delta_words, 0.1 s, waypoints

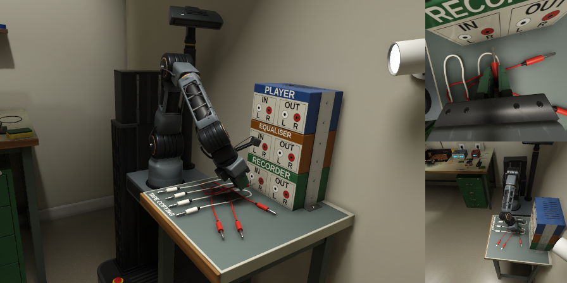R 109 376 856, 49 82 30, 53 -1 -85, 12. Base. Camera 431, 2 28 96, 100 -6 0

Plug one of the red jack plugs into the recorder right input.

R right 10 down 2 away 8 ccw 3 close 12 B500500500
